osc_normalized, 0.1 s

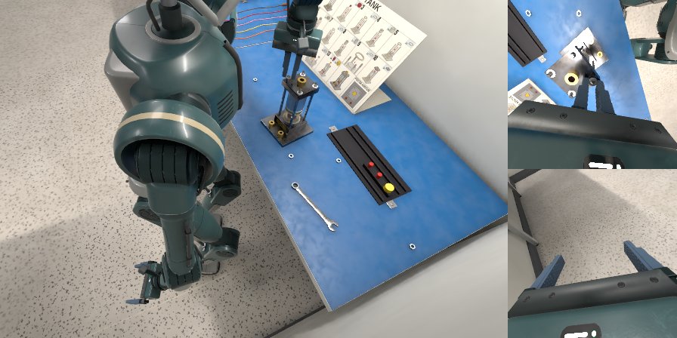R -183 -311 478, -82 -1 -57, -1 100 0, 110. L 290 135 1103, 0 -1 -100, -97 26 -1, 14. Base. Camera 165 -491 1568, 6 55 -84, 100 2 9

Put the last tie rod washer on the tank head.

[0.000, 0.000, 0.000, 0.000, 0.000, 0.000, -1.00, 0.001, 0.000, -0.019, 0.000, 0.000, 0.000, 0.80, 0.000, 0.000, 0.000]
